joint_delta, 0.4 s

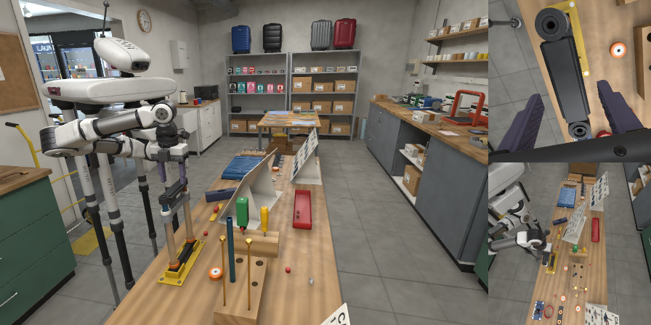R joints 86 107 -65 121 -62 101 -73, 576 -128 342, -1 0 -100, 91 42 -1, 60. Torso joints 681. Base. Camera 1246 -590 685, -58 73 -35, 79 61 -3

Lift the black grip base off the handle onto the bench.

R505477468536468475512500 B500500500
